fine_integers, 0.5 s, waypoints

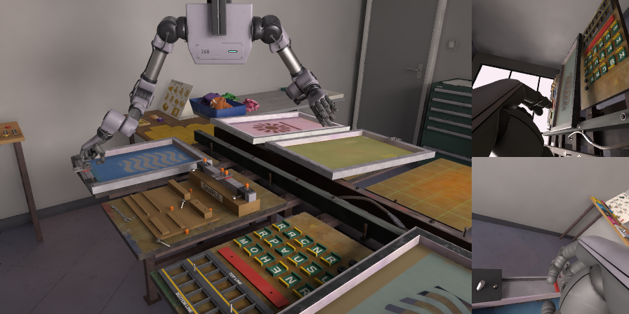R 325 -535 70, 0 0 -100, -7 -100 0, 10, tips 15 28 108, 22 64 110, 5 43 74, -11 40 66, -27 38 59. L 426 413 282, 42 53 -74, -90 36 -26, 96, tips 15 12 123, 26 -105 124, 5 -106 125, -16 -106 122, -40 -102 103. Base. Camera 1769 54 668, -93 1 -36, 1 100 0
32502,-53464,7028,-31386,1163,-50,1041,1490,2834,10831,2245,6433,10984,500,4318,7380,-1127,3978,6613,-2711,3787,5909,42649,41291,28164,-14440,19321,2345,9600,1503,1199,12308,2592,-10544,12443,500,-10620,12530,-1612,-10633,12168,-3973,-10203,10318,0,0,0

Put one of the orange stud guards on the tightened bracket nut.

32550,-53422,7022,-31383,1162,-61,1057,1500,2840,10832,2274,6376,10984,500,4311,7388,-1129,3977,6623,-2732,3790,5850,42686,41333,28198,-14442,19322,2357,9600,1500,1195,12309,2592,-10540,12444,500,-10617,12531,-1612,-10633,12168,-3972,-10201,10319,9899,11638,1004
